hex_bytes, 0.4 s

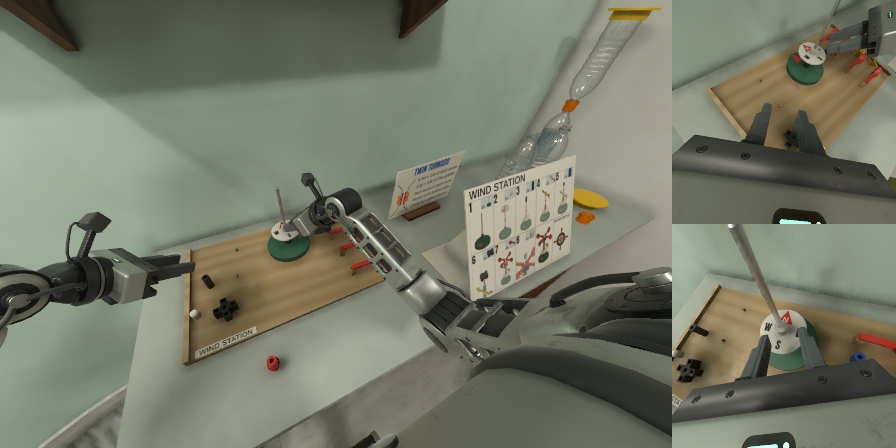R -116 421 457, -63 64 44, 57 0 82, 39. L -317 371 279, 34 64 69, 90 0 -44, 35. Base. Head -26 43. Camera 548, 0 68 73, 100 0 0

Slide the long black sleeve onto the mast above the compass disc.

62A9E65E467D806944A6059167FABE80E7FE7EFAEB800800800800800
